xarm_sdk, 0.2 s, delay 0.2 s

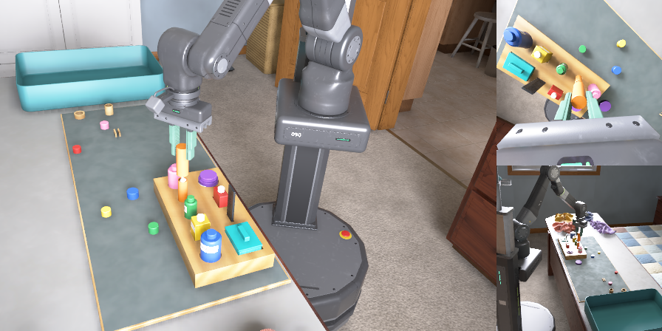R 441 -331 888, 0 -1 -100, -34 -94 1, 26. Base. Camera 1246 -162 1400, -83 -3 -55, -8 99 8
arm.set_servo_cartesian([440.8, -331.1, 887.6, 179.6, 0.1, -19.7])
arm.set_gripper_position(201)
base.move(0.0, 0.0, 0.0)

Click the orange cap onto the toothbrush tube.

arm.set_servo_cartesian([434.3, -329.0, 878.7, 179.6, -5.0, -19.7])
arm.set_gripper_position(114)
base.move(-0.1, 0.0, 0.0)
